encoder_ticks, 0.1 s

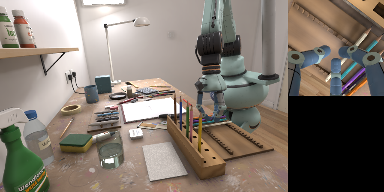R joints -47 33 96 -1 32 133, 350 440 68, 5 23 -97, 7 -97 -22, 15, tips 0 -19 147, 12 6 147, -12 7 147. Torso joints 194. Base. Camera 669 903 328, -16 -94 -30, -98 19 -7
1518,2425,3144,2037,2410,3556,15,0,-19,147,12,6,147,-12,7,147,194,0,0,2048

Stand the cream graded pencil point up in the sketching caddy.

1491,2471,3056,1921,2597,3695,15,0,-19,147,12,6,147,-12,7,147,194,0,0,2048
